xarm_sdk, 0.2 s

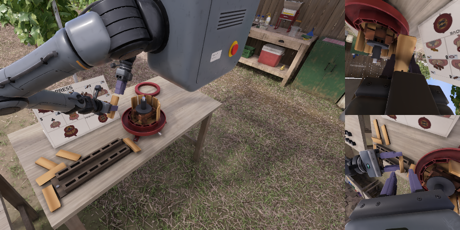R 443 31 1055, -20 52 -83, 37 -74 -56, 34. L 437 92 985, 28 -76 -59, 94 34 0, 39. Base. Camera -317 477 1610, 49 -60 -63, -73 -68 8
right.set_servo_cartesian([442.7, 31.3, 1055.3, -146.1, -2.9, 24.8])
right.set_gripper_position(306)
left.set_servo_cartesian([436.6, 91.5, 984.5, 180.0, 54.2, 110.0])
left.set_gripper_position(351)
base.move(0.0, 0.0, 0.0)

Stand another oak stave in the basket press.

right.set_servo_cartesian([455.4, 35.8, 1055.6, -143.8, 0.0, 20.0])
left.set_servo_cartesian([435.9, 91.8, 983.7, 180.1, 54.1, 110.1])
left.set_gripper_position(262)
